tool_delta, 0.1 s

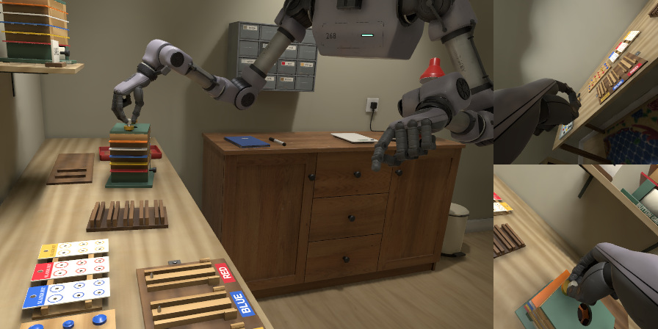R -345 185 1170, 1 100 0, -87 1 -49, 9, tips 15 35 125, 21 58 125, 5 59 126, -12 43 56, -28 40 51. L 284 176 646, -10 85 -51, 83 36 44, 0, tips 32 -78 94, 26 -110 121, 5 -40 64, -11 -38 59, -27 -36 54. Base. Camera 396, 1 26 97, 100 -5 0

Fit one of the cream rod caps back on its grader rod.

R500500501500500500501t500499500i500500500m500500500r500500500l500500500 L500500500t500500500i500501500m500500501r500500500l500500500 B500500500
